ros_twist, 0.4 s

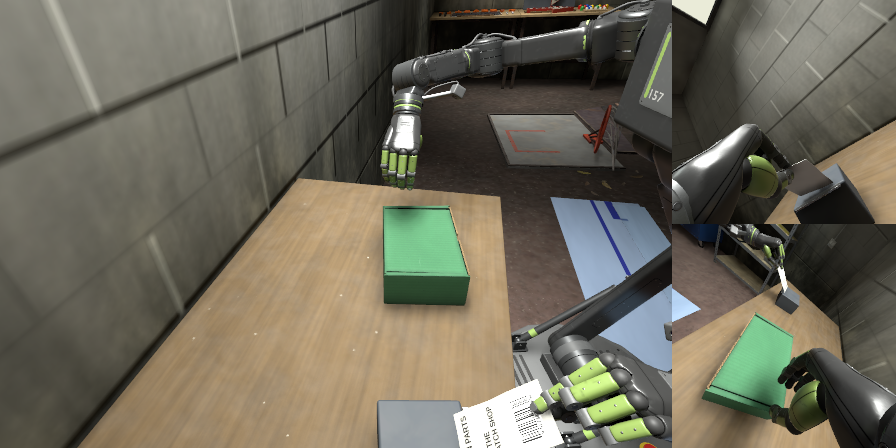R 542 -95 954, 0 1 -100, 28 96 1, 31, tips 15 24 124, 21 69 126, 4 70 126, -12 70 122, -28 73 109. L 488 436 952, 84 -4 -54, -54 4 -84, 0, tips 15 -40 123, 17 -50 125, 6 -44 65, -10 -41 57, -21 -40 52. Base. Camera 691 654 1356, 2 -83 -56, -100 2 -6

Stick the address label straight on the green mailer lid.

right_twist: {linear: {x: 0.000, y: 0.000, z: 0.000}, angular: {x: 0.00, y: 0.00, z: 0.00}}
right_gripper: {position: 0.031}
right_thumb: {thumb_x: 0.000, thumb_y: 0.000, thumb_z: 0.000}
right_index: {index_x: 0.000, index_y: 0.000, index_z: 0.000}
right_middle: {middle_x: 0.000, middle_y: 0.000, middle_z: 0.000}
right_ring: {ring_x: 0.000, ring_y: 0.000, ring_z: 0.000}
right_little: {little_x: 0.000, little_y: 0.000, little_z: 0.000}
left_twist: {linear: {x: -0.007, y: -0.176, z: 0.050}, angular: {x: 0.02, y: -0.01, z: -0.02}}
left_gripper: {position: 0.000}
left_thumb: {thumb_x: 0.000, thumb_y: 0.000, thumb_z: 0.000}
left_index: {index_x: 0.000, index_y: 0.000, index_z: 0.000}
left_middle: {middle_x: 0.000, middle_y: -0.003, middle_z: -0.002}
left_ring: {ring_x: -0.002, ring_y: -0.002, ring_z: -0.002}
left_little: {little_x: 0.000, little_y: 0.000, little_z: 0.000}
cmd_vel: {linear: {x: 0.000, y: 0.000}, angular: {z: 0.000}}
